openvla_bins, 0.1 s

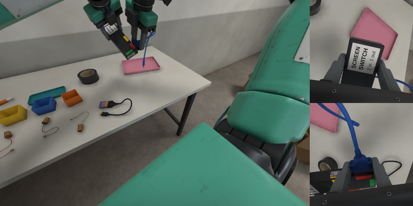R -69 -244 434, -24 45 86, 66 73 -20, 39. L -176 -302 455, -5 13 99, 75 -65 13, 56. Camera 421, 0 -68 -73

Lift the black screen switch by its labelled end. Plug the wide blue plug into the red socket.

128 128 128 128 128 128 68 128 128 128 128 128 128 106
